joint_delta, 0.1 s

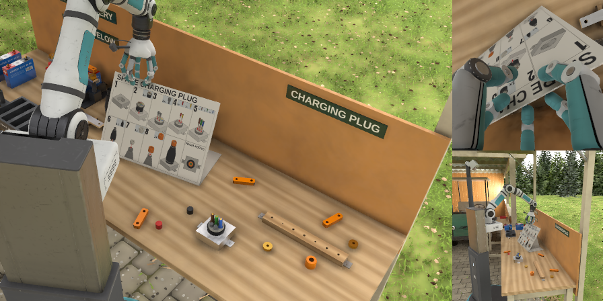R joints 7 36 88 3 70 9, 596 -52 270, -23 8 -97, 93 -29 -25, 49, tips 0 -33 146, 31 -9 147, 19 26 147, -19 26 146, -32 -9 147. Torso joints 831. Base. Camera -841 -476 1207, 76 5 -65, 11 -99 5

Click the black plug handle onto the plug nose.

R499487487500526503502t500499501i501499500m501501500r499502500l500498500 B500500500
